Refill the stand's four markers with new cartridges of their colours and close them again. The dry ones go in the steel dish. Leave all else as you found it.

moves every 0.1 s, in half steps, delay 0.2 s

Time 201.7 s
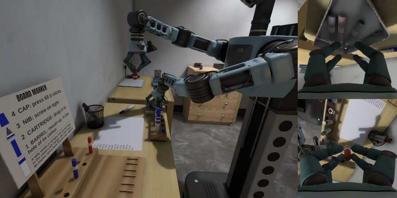C520 R488531436500600500407500464016t519484609i519516609m481515630r481486629e548490482 L511591485465583544422500438030t519523631i519477631m481477631r481523631e552536388

L482434431505480509500
L475424411507480509500
L472422398504480510500
L468424390504480510500e485474402
L464430385504480510500e492474400
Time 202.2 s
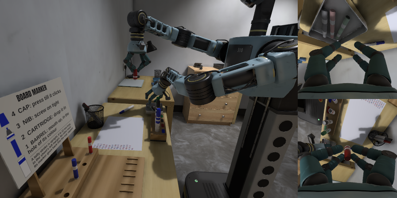C520 R488531436500600500407500464016t519484609i519516609m481515630r481486629e548490482 L508580475456579542429498429030t519523631i519477631m481477631r481523631e549534378

L463438382505480509500e499474400
L460444379505480509500
L458452378503480510500
L457460375503480510500
L455470375504480510500
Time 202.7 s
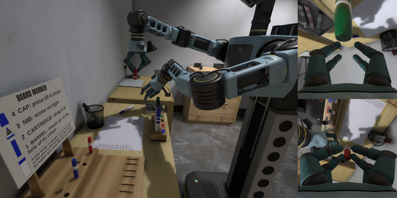C520 R488531435500600500407500464016t519484609i519516609m481515630r481486629e548490482 L500565450444574537441496419030t519523631i519477631m481477631r481523631e548529353

L454478372504478510500
L452488371504478510500
L452498371504478510500
L450508370504478510500
L452516373504478510500
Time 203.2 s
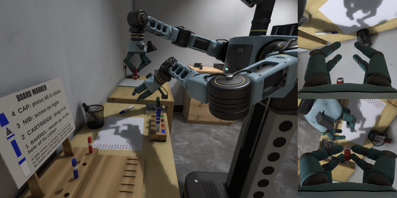C520 R488531435500600500407500464016t519484609i519516609m481515630r481486629e548490482 L492560426435569531453495412030t519523631i519477631m481477631r481523631e554527338

L452526373504478510500
L453532376504478512500
L454540378506478513500
L455544381506476513500e540504464
L455548381506474511500
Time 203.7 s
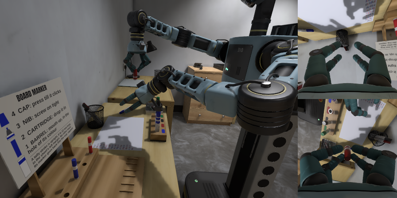C520 R488531435500600500407500464016t519484609i519516609m481515630r481486629e548490482 L480565397425562522468496405030t519523631i519477631m481477631r481523631e566527322

L457548386506474513500
L461548394506474513500
L466542407506476513500
L470536424506478511500
L478526442504480510500
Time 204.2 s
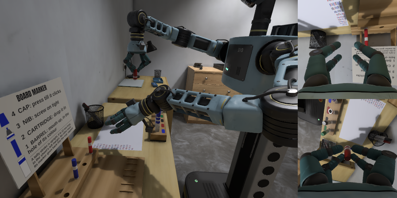C520 R488531435500600500407500464016t519484609i519516609m481515630r481486629e548490482 L471573375418555512484498401030t519523631i519477631m481477631r481523631e572529317

L485518462503484508500
L494510478
hold
L501500498
hold
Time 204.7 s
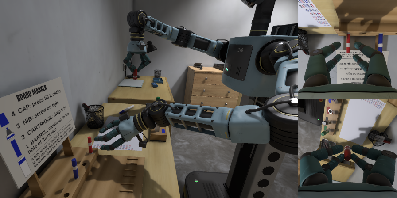C520 R488531435500600500407500464016t519484609i519516609m481515630r481486629e548490482 L467579363413550503497500400030t519523631i519477631m481477631r481523631e574532317

hold
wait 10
L492502503
L483506506
L469512507
L461514506
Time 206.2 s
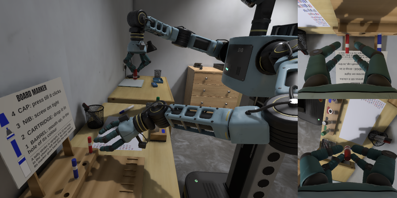C520 R488531435500600500407500464016t519484609i519516609m481515630r481486629e548490482 L466579362413550503497500400030t519523631i519477631m481477631r481523631e574533318

L465514507
L474510505498500499500
L486504503
hold
hold
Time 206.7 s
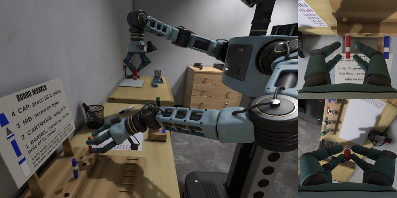C520 R488531435500600500407500464016t519484609i519516609m481515630r481486629e548490482 L459582363413550503497500400030t519523631i519477631m481477631r481523631e570535322

hold
Lm500509500r500493500
Lm500516495r500485495
Lm500516495r500484495
Lm500515494r500484494
Lm500515493r500485493
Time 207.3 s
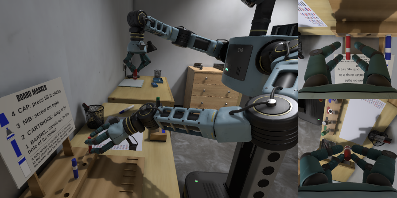C520 R488531435500600500407500464016t519484609i519516609m481515630r481486629e548490482 L458583363413550502497500400030t519523631i519477631m481487629r481514629e569535323

hold
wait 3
L504484501
L504470501
L504452501
L505444504
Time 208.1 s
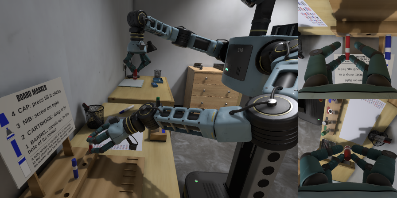C520 R488531435500600500407500464016t519484609i519516609m481515630r481486629e548490482 L458581363414550502497500400030t519523631i519477631m481489628r481512628e569534323

L514444512
L531452525
L556452544
L577452565e510488487
L592450582
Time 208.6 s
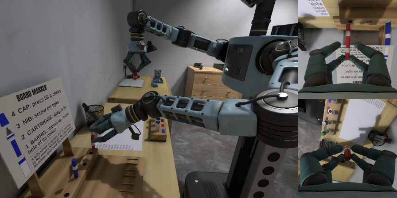C520 R488531435500600500407500464016t519484609i519516609m481515630r481486629e548490482 L461572365414550502497500400030t519523631i519477631m481489628r481512628e570531320

L599450593500498500500
L600452600
L599454604
L599458608
L600464611
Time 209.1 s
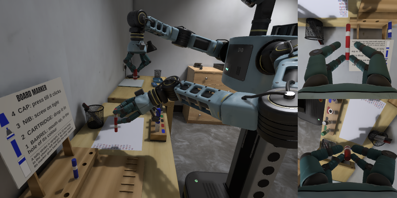C520 R488531435500600500407500464016t519484609i519516609m481515630r481486629e548490482 L481561384414550502498500400030t519523631i519477631m481489628r481512628e570530319

L603470610502498501500
L606478607e457532569
L609486599
L610492591
L601500577500498500500
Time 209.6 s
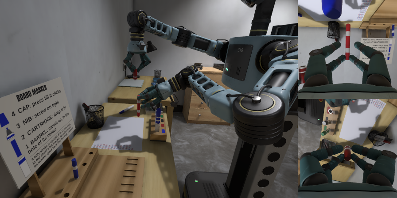C520 R488531435500600500407500464016t519484609i519516609m481515630r481486629e548490482 L500556404413550501498500400030t519523631i519477631m481489628r481512628e565535328

L590504562
L568512545
L551516529
L530520516
L516522509
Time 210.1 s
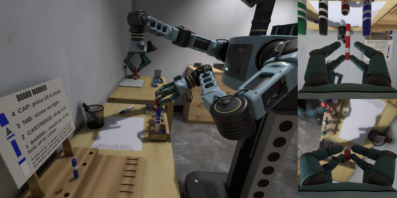C520 R488531435500600500407500464016t519484609i519516609m481515630r481486629e548490482 L518557417413550501499500400030t519523631i519477631m481489628r481512628e560542342

L507516503
hold
hold
hold
hold
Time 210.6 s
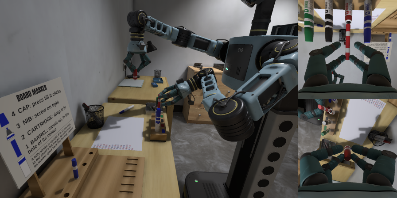C520 R488531435500600500407500464016t519484609i519516609m481515630r481486629e548490482 L520560419414550501499500400030t519523631i519477631m481489628r481512628e560545344

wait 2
L500500500
L498504499
L497508501
L497512501
L500512500
L502514501
L502512501
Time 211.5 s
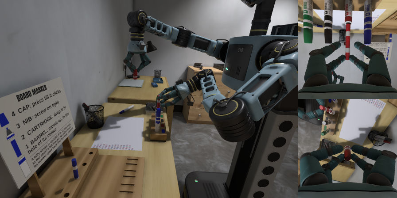C520 R488531435500600500407500464016t519484609i519516609m481515630r481486629e548490482 L519562419413550501499500400030t519523631i519477631m481489628r481512628e561545343

hold
L502502501
hold
hold
L502510501
L503526499
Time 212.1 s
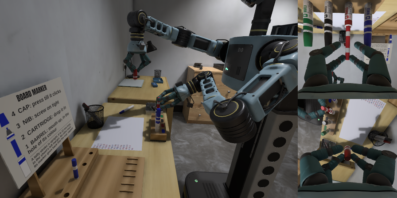C520 R488531435500600500407500464016t519484609i519516609m481515630r481486629e548490482 L519563419414550501499500400030t519523631i519477631m481489628r481512628e561545343

L503550499e509508495
L504570500e513512494
L504576500
L504572501
L504556501
